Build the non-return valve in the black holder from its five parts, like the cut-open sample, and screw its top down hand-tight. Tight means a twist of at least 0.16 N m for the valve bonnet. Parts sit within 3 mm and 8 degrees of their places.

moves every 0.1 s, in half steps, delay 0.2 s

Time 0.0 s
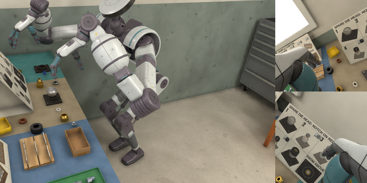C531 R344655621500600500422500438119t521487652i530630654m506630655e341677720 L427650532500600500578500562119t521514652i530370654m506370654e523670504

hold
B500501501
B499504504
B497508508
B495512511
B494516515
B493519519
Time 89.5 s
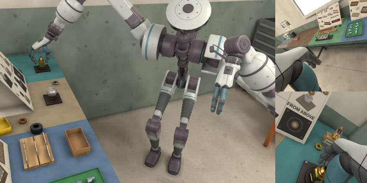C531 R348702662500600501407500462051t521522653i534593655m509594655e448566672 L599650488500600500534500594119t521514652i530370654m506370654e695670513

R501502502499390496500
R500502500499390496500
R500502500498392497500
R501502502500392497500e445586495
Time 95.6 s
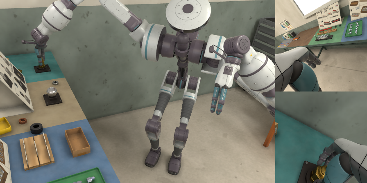C531 R348703663500600500465500594043t522525654i535588655m509588655e441571654 L598650488500600500534500594119t521514652i530370654m506370654e695670513

R502502499498390501500t500502500
R502502499498390501500
R502500499497390500500
R500500500497390500500t500501500
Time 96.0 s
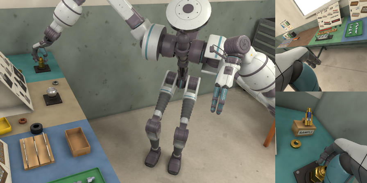C531 R348703663500600501408500540053t521520653i534594655m509594655e448564663 L599650488500600500534500594119t521514652i530370654m506370654e695670513

R500500500497392500500e485528542
R500500500497392500500
R500500500499390498500
R501502502498390497500
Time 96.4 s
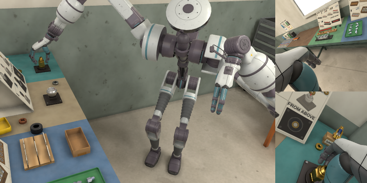C531 R348703662500600501407500462051t522522653i534594655m509594655e448567674 L599650488500600500534500594119t521514652i530370654m506370654e695670513

R500502503498390497500
R500502503499392496500
R501502502500392497500
R500502500500390497500
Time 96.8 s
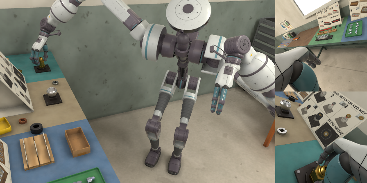C531 R348703662499600500463500407051t522522653i534594655m509594655e440578680 L598650488500600500534500594119t521514652i530370654m506370654e695670513

R500502500500390497500
R501502502502392496500
R501502502502400496500
R498502501502436496500
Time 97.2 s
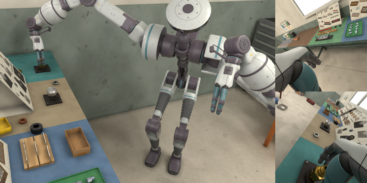C531 R348703662499600500541500409051t522522653i534594655m509594655e430595680 L598650488500600500534500594119t521514652i530370654m506370654e695670513

R500500500500476497500
hold
hold
Rt500502500i500498500m500498500
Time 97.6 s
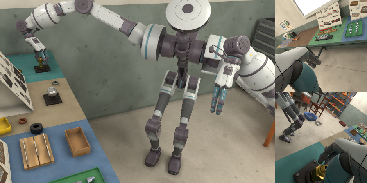C531 R348703662500600500579500438051t522522653i534594655m509594655e424605677 L598650488500600500534500594119t521514652i530370654m506370654e694670513

Rt500506500i500494500m500494500
Rt500509500i500491500m500491500
R500500500500502500500t500510500i500490500m500490500
R501500502500506500500t500509500i500494500m500495500
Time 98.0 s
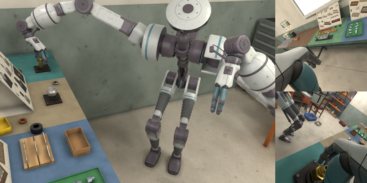C531 R348703662500600500578500438047t522524653i534591655m509591655e424605677 L598650488500600500534500594119t521514652i530370654m506370654e694670513

R500500500500510500500t500501499i500498499m500499499
R500500500500520500500t501507498i499497499m500497498
R500500500500534500500t502513496i499494498m500493497
R500500500500554500500t502515497i499493499e517464509
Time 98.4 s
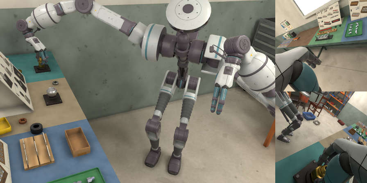C531 R348703662500600500576500435035t521530654i534585655m509585655e424604677 L599650488500600500534500594119t521514652i530370654m506370654e694670513

R500498500500574500500t502515497i499492498m500492498
R500498500501588502500
R498500501500596503500
R498500501500600503500
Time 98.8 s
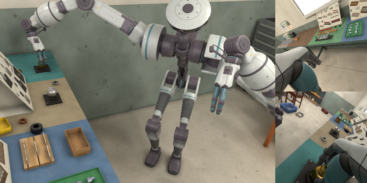C531 R348703662501600501547500411033t521531653i533584655m509584654e428598679 L598650488500600500534500594119t521514652i530370654m506370654e695670513

R498500501500602503500
R498500501500602503500
R498498501500602503500
R500498503500600503500
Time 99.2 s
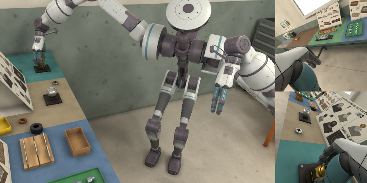C531 R348703662501600500477501403033t522531653i533584654m509584654e437582680 L599650488500600500534500594119t521514652i530370654m506370654e695670513

R500498503501600502500
R498498501501600502500
R500498500502600503500
R501498502502600503500
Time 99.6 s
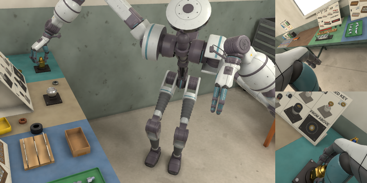C531 R348703662501600499417500444033t522531653i533584654m509584654e446569676 L599650488500600500534500594119t521514652i530370654m506370654e695670513

R500498500501600502500e503484446
R498498501503600500500e491492418
R499500498503600500500
R499498498503600500500
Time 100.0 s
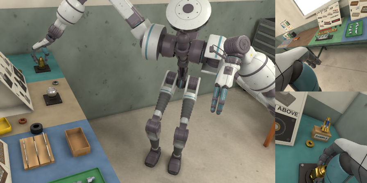C531 R348703663500600498401500515033t522530653i533584654m509584654e449564669 L598650488500600500534500594119t521514652i530370654m506370654e694670513

R498498501503600500500
R497498500502600499500e463536450
R499500498502600499500
R499500498503600500500
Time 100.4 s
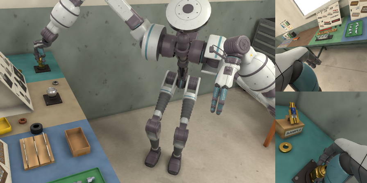C531 R348703663499600499438500578033t522530653i533584654m509584655e445566657 L598650488500600500534500594119t521514652i530370654m506370654e694670513

R499500498502592499500
R497498500502558499500
R496500501t507514497
R496500501500504500500
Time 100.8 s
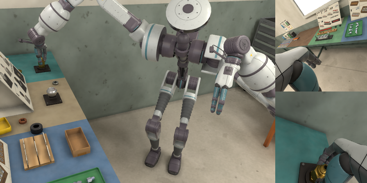C531 R349703662499600500505500600030t518532653i534583654m509581654e437576649 L598650488500600500534500594119t521514652i530370654m506370654e695670513

hold
Rt507511498i499495499m500497499
R497498502500498500500t502504500i500498500m500499500
Rt500499500i500501500m500501500
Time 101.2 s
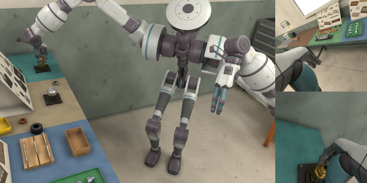C531 R349703662499600500515500599029t517532653i534583654m509581654e435579649 L599650488500600500534500594119t521514652i530370654m506370654e695670513

R496500501500496500500
R496500501500492500500i500501500m500501500
R498500501500478500500t501500500i500501500m500501500
R498500501500460500500t501498500i500503500m500503500
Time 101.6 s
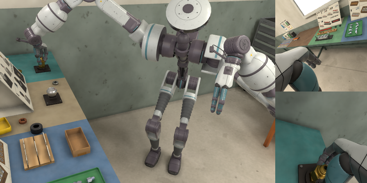C531 R349703662500600500513500599033t516530653i534584654m509582654e435578649 L598650488500600500534500594119t521514652i530370654m506370654e694670513

R498500501500434500500t502494500i500507500m500509500e530460509
R497498500500412500500t504491500i500508500m500513500
R500498500498400501500t503494500m500509500
R502498499498398501500t502499500i500503500m500503500
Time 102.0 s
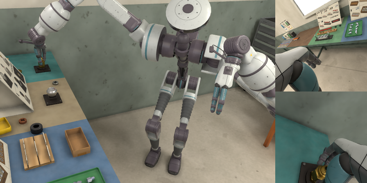C531 R348703663500600500484500599040t517527653i534587654m509587654e439574651 L598650488500600500534500594119t521514652i530370654m506370654e694670513

R503500500498398501500t501501500m500499500e536466535
R500500500498398501500
R502502499498398501500
R502500499497398500500
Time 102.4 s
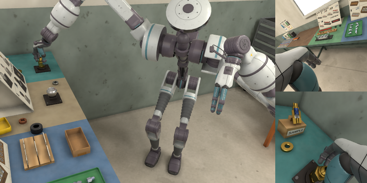C531 R348703663500600500421500562051t521522653i534593654m509595654e447565659 L599650488500600500534500594119t521514652i530370654m506370654e695670513

R501500502497400500500
R498500501497400500500
R500502500497398500500
R500502500499398498500
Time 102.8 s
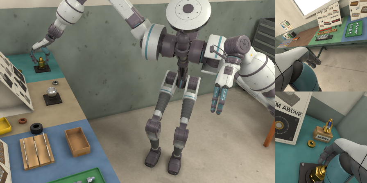C531 R348703662500600501400500492051t521522653i534593654m509594654e450564671 L599650488500600500534500594119t521514652i530370654m506370654e695670513

R500502500498398497500
R500500500498398497500
R498502501498400497500
R498502501499400498500e448574508
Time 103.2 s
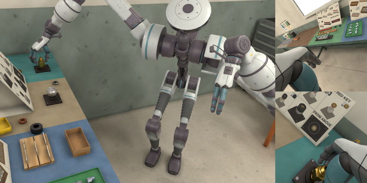C531 R348703662500600501440500420051t521522653i534593654m509594654e443575681 L599650488500600500534500594119t521514652i530370654m506370654e695670513

R498502501499398498500
R500502500500404497500
R500502503500440497500
hold
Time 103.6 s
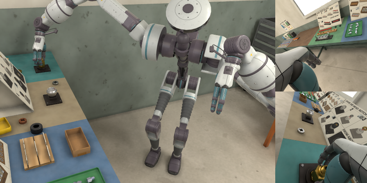C531 R348703662499600500500500400051t521522653i534593654m509594654e435586682 L598650488500600500534500594119t521514652i530370654m506370654e695670513

R500498500500498497500
hold
hold
hold
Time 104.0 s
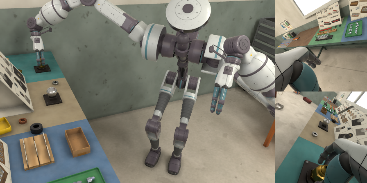C531 R348703662500600500527500404051t521522653i534593654m509594654e431593681 L599650488500600500534500594119t521514652i530370654m506370654e695670513

hold
Rt500503500i500497500m500497500
Rt500507500i500494500m500494500
R500500497500502500500t500510500i500491500m500491500
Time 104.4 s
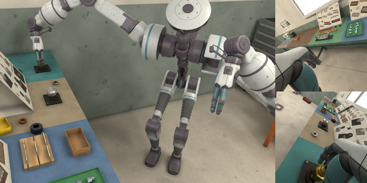C531 R348703662501600500526500404051t521522653i534593654m509594654e431593681 L598650488500600500534500594119t521514652i530370654m506370654e695670513

R499500498500504500500t500511500i500490500m500490500
R500500500500506500500t500499500i500501500m500501500
R500500500500508500500t501503499i499500500m500501500
R500500500500520500500t501510498i499497499m500497499
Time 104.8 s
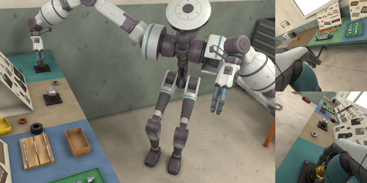C531 R348703662501600500525500403034t521530654i534585655m509585654e431592681 L598650488500600500534500594119t521514652i530370654m506370654e695670513

R500500500500534500500t502516496i499493498m500493498
R500500500498554501500
R500500500500574503500t503516496i499492498m499491497
R500498497501590502500t504515497
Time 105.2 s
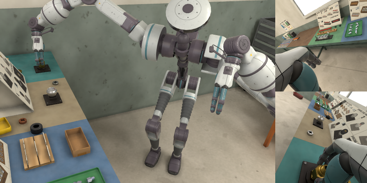C531 R348703662501600500511500401033t520532653i533585654m509586654e433590682 L598650488500600500534500594119t521514652i530370654m506370654e694670513

R500498497500602500500t506515497i499492499m500496499
R500498497500606503500t509515497
R503498498500604503500m500498500
R504500499501580502500t513516497
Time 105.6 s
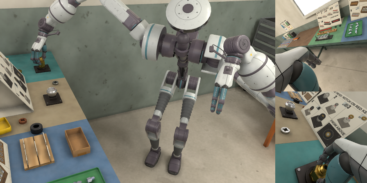C531 R347703662501600500451501413029t515533652i534583654m508581653e441577681 L598650488500600500534500594119t521514652i530370654m506370654e694670513

R502500499500484500500t519516498i497491498
Rt509511498i499492498m500497499
Rt507514497i499488497m500496499
R504504492t502514497
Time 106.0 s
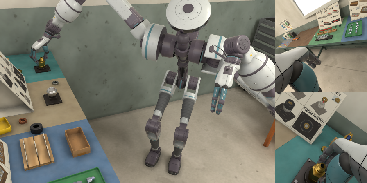C531 R347703663501600500421500439025t515536652i533585655m509579653e446570678 L599650488500600500534500594119t521514652i530370654m506370654e694670513

hold
R500498497500500500500m500499500
Rt504515497m500499500
hold
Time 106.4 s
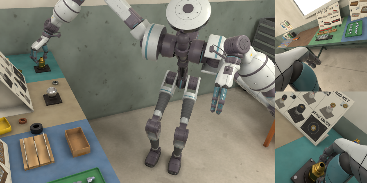C531 R347703663501600500426500432024t516536652i533585655m508576652e445572679 L599650488500600500534500594119t521514652i530370654m506370654e695670513

hold
R502500499500500500500t503514496i499487497m500498500
hold
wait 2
R500500500500500500500
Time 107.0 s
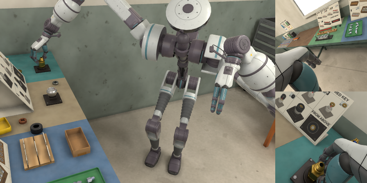C531 R347703664501600500426500433019t516539651i534585655m508573652e445572679 L598650488500600500534500594119t521514652i530370654m506370654e695670513

Rt502513497i499486497
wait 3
R503502495500496500500t502506499i499492499
R505504491499494498500t501500500i500499500
R507504492499492498500t501499500i500501500m500501500
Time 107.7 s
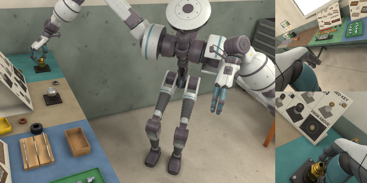C531 R346703664500600500425500433017t515541651i535584655m508573652e445572679 L598650488500600500534500594119t521514652i530370654m506370654e695670513

R505506493499488498500
R505504493500476500500t502499500i500500499m500502500
R503504495500460500500t502499500i500500499
R505504493499436498500t502496500i500503499m500507501
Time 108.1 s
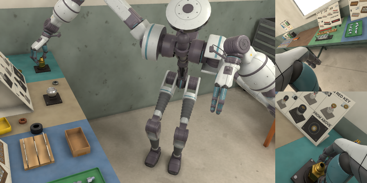C531 R347703663501600499429500430021t513538651i535587656m508573651e444572679 L598650488500600500534500594119t521514652i530370654m506370654e694670513

R507502492499414498500t505490501i499505499m501517503
R510502490499404498500t505487501i498507499m501522503
R511502488500402497500t504489501i498506499m502527504
R511502488500402497500t503494501i499503500m503527504
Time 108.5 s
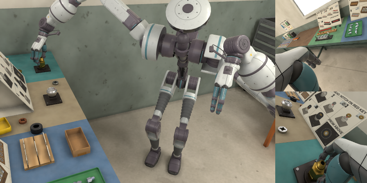C531 R346703663500600500464500407029t516533652i535593655m507573650e440580682 L598650488500600500534500594119t521514652i530370654m506370654e694670513

R503500495502404499500i500498501m501508502
R502502499500404497500i500496500m500495500
R501502502500404497500i500496500m499491500
R502502499500406497500
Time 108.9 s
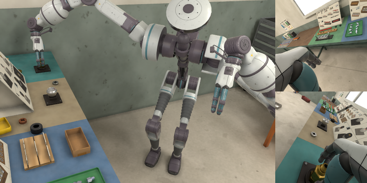C531 R348703660499600500533501406057t521523653i533598655m510603655e431594682 L599650488500600500534500594119t521514652i530370654m506370654e695670513

R503500498502412499500
R502500499502444499500m500499500
hold
R501500502502496499500
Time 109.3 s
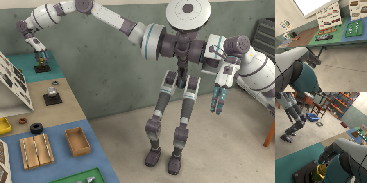C531 R349703661499600499585500447051t521523653i533594655m509594655e424606677 L598650488500600500534500594119t521514652i530370654m506370654e695670513

hold
R500500500t500501500i500499500m500498500
Rt500505500i500495500m500494500
R500500497500502500500t500508500i500492500m500491500
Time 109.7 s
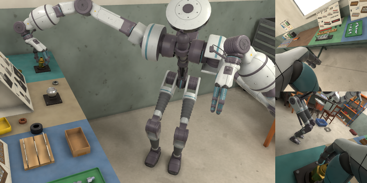C531 R349703661500600500590500455051t521523653i533594655m509594655e423607676 L598650488500600500534500594119t521514652i530370654m506370654e695670513

R503498498t500510500i500490500m500490500
R505498496500504500500t500499500i500490500m500494500
R505498496500506500500i500495500m500494500
R503498498500508500500t501507498i500500499m500499499
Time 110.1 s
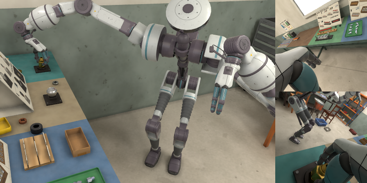C531 R349703661500600500589500455037t521527654i533586655m509585655e423606676 L598650488500600500534500594119t521514652i530370654m506370654e695670513

R502500499500520500500t501516497i500499499m500497498
R500500500499534498500t502522496i499495498m500495497
R500500500499554498500t502521496m500494498
R500502500500574500500i499493499e522460518
